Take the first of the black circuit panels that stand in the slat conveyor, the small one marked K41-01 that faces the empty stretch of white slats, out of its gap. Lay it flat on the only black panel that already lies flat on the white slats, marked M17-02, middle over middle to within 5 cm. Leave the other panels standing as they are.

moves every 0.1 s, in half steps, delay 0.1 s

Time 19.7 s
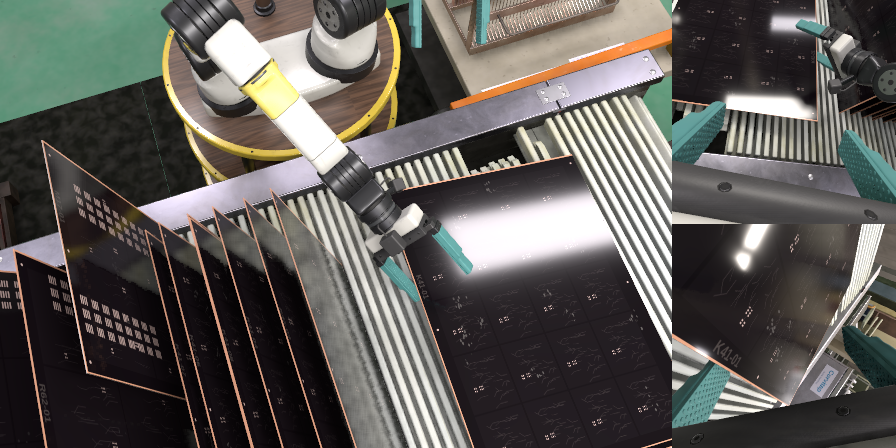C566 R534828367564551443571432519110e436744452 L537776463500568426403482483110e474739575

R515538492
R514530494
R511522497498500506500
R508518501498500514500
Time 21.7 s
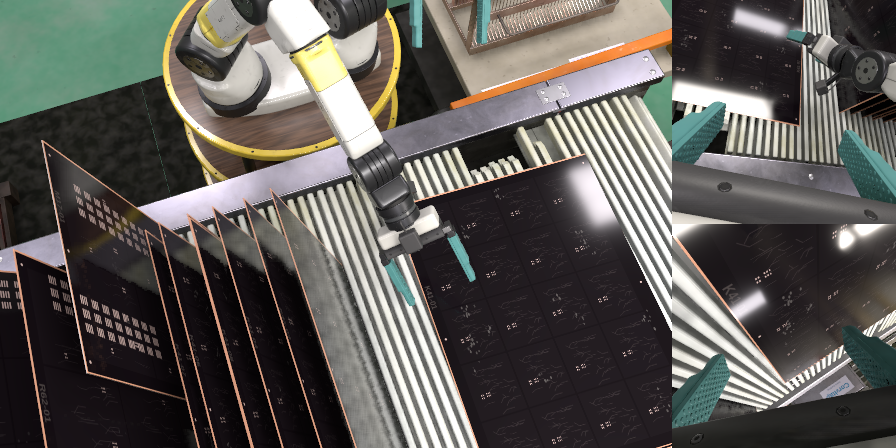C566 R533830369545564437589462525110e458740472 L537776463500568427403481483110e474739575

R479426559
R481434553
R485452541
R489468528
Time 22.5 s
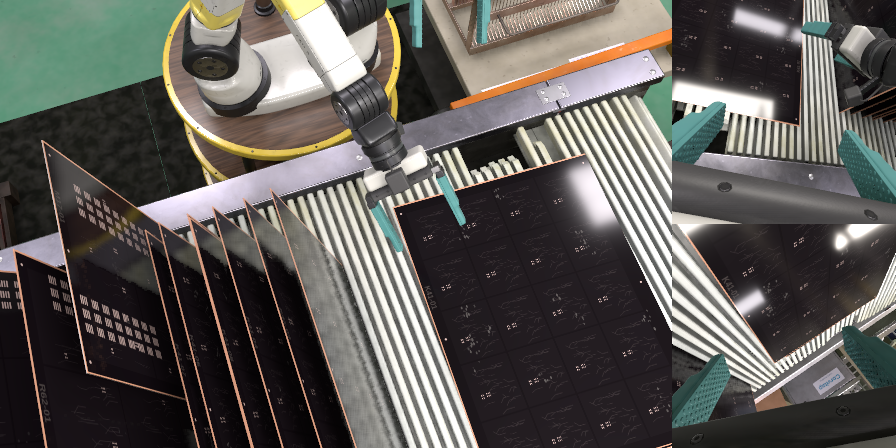C566 R527809385544564438589462525110e449731493 L537776463500568427403481483110e474739575

hold
hold
hold
hold
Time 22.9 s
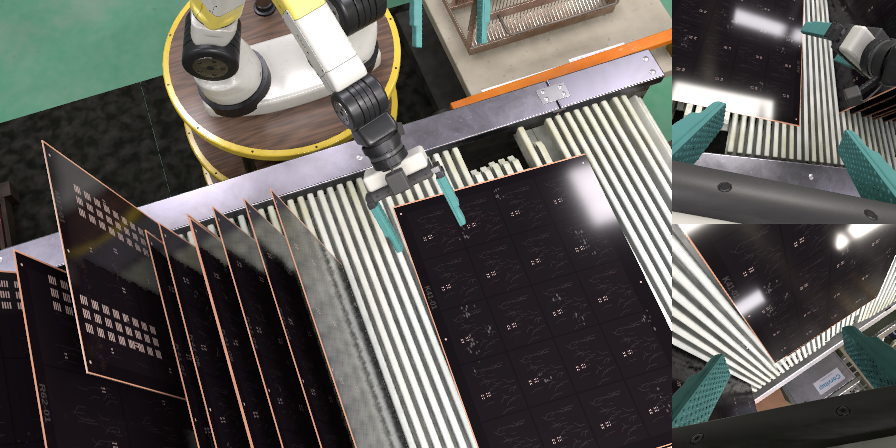C566 R527809385544564438589462525110e449731493 L537776463500568426403481483110e474739575

hold
hold
hold
hold
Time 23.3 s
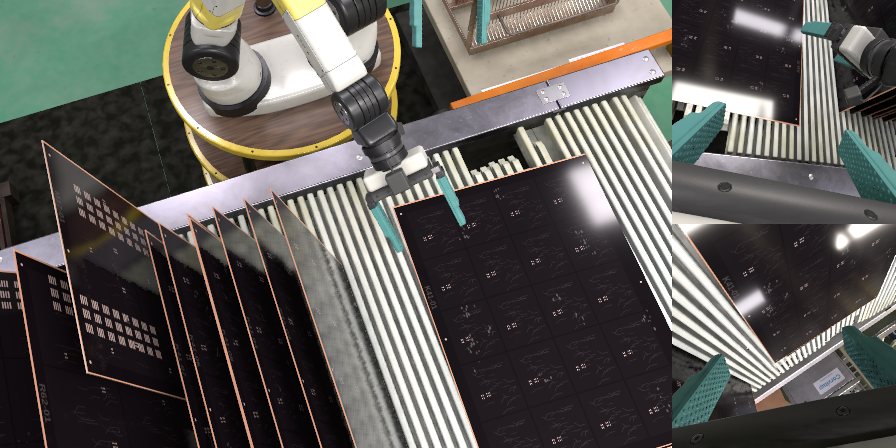C566 R527809385544564438589462525110e449731493 L537776463500568426403481483110e474739575

done
